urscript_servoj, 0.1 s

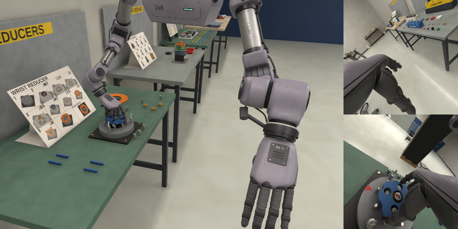R joints -42 31 109 66 -68 -99, 99 -308 80, -3 1 -100, -6 100 1, 59, tips 14 -3 125, 25 97 126, 5 45 62, -12 43 56, -28 40 51. L joints 22 23 86 23 -72 -2, 593 425 300, 0 0 -100, -100 0 0, 96, tips 15 12 123, 26 -105 124, 5 -106 125, -16 -106 122, -40 -102 103. Torso joints 732. Base. Camera 1010 416 692, -81 -36 -46, -42 91 3
servoj([-0.7289, 0.5454, 1.9099, 1.1563, -1.1784, -1.7304]) # right
rq_move(97) # right
set_thumb([0.014, -0.003, 0.125]) # right
set_index([0.025, 0.097, 0.126]) # right
set_middle([0.005, 0.045, 0.062]) # right
set_ring([-0.012, 0.043, 0.056]) # right
set_little([-0.028, 0.040, 0.051]) # right
servoj([0.3904, 0.4010, 1.5046, 0.4086, -1.2544, -0.0271]) # left
rq_move(0) # left
set_thumb([0.015, 0.012, 0.123]) # left
set_index([0.026, -0.105, 0.124]) # left
set_middle([0.005, -0.106, 0.125]) # left
set_ring([-0.016, -0.106, 0.122]) # left
set_little([-0.040, -0.102, 0.103]) # left
set_torso([0.732])
set_base([0.000, 0.000, 0.0000])

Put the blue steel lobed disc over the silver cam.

servoj([-0.7248, 0.5411, 1.9037, 1.1539, -1.1809, -1.7338]) # right
rq_move(139) # right
set_thumb([0.020, 0.041, 0.121]) # right
set_index([0.021, 0.055, 0.123]) # right
set_little([-0.027, 0.040, 0.052]) # right
